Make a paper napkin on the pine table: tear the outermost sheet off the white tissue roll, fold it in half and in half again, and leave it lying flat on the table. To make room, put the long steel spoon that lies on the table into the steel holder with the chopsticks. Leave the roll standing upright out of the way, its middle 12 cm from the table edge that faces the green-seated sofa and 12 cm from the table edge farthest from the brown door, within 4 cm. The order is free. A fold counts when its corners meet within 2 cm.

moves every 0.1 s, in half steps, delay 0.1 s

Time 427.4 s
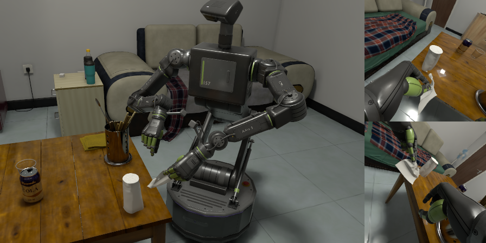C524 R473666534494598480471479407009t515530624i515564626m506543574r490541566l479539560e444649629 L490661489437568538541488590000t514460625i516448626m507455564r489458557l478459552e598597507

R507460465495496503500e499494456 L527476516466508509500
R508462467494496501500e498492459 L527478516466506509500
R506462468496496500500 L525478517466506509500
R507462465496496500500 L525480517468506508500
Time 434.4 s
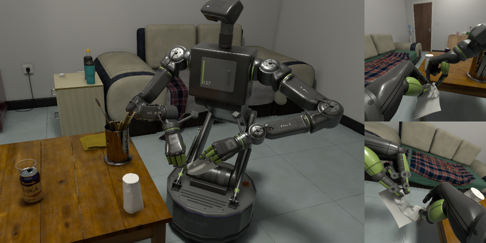C524 R506663501531595491501491400009t515530624i515565626m506543574r490541566l479539560e449641591 L523653504432571520557533575000t514460625i516448626m507455564r489458557l478459552e642610524

hold
hold
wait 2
Rt500504500i500494500
R499498503
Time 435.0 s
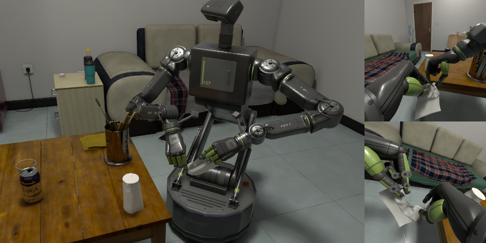C524 R506663501531595492502491400009t515530624i515564626m506543574r490541566l479539560e449641590 L523653504432571520557533575000t514460625i516448626m507455564r489458557l478459552e642609524

R499498506t500504500i501494500
R499498506t500504500i501494500
R499500506i501494500
R500500504t500504500i501494499
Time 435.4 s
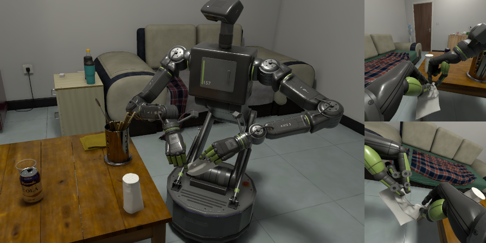C524 R506663502531595492502491400000t515535624i516556626m506543574r490541566l479539560e449641591 L523653504432571520557533575000t514460625i516448626m507455564r489458557l478459552e642609524

R500498504t500504500i501494499
R500498504t500504500i501495499
R499498506t500504500
Rt500506500i500495499
